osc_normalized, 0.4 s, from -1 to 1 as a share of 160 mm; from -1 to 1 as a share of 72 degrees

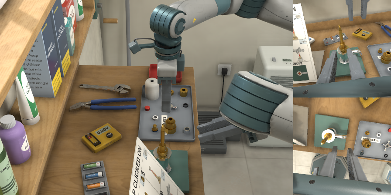R 677 3 1066, 0 0 -100, 15 -99 0, 26. L 566 44 1010, 90 14 -42, 16 -99 0, 26. Base. Camera 554 853 1775, 16 -76 -62, -98 -20 -1

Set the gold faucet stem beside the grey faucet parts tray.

[0.000, 0.215, -0.007, 0.000, 0.000, 0.000, 0.60, 0.000, 0.003, 0.000, 0.000, 0.000, 0.000, 0.59, 0.000, 0.000, 0.000]
